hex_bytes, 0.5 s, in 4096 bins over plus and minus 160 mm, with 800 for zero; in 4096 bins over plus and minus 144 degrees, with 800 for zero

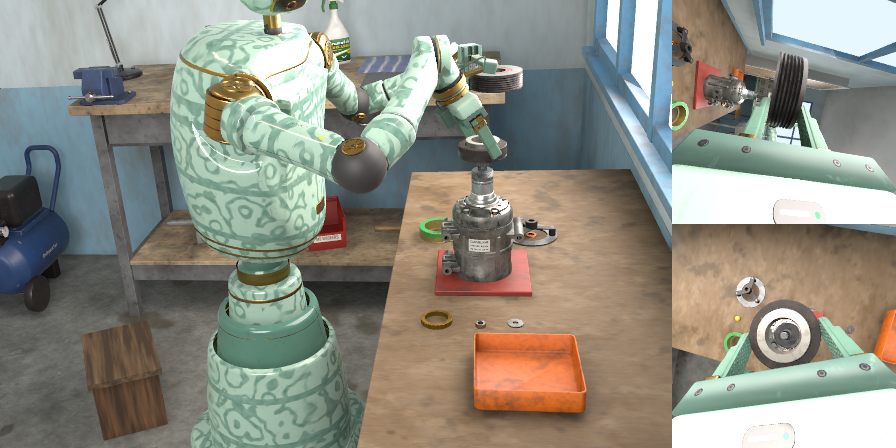R 247 513 1521, 47 87 14, 29 0 -96, 91. L 324 483 1953, 24 -3 -97, -1 -100 3, 39. Base. Camera 797, -3 40 92, 100 7 0

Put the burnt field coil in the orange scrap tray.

83BB2E6047D87FE840492800800800800800800BDD800800800
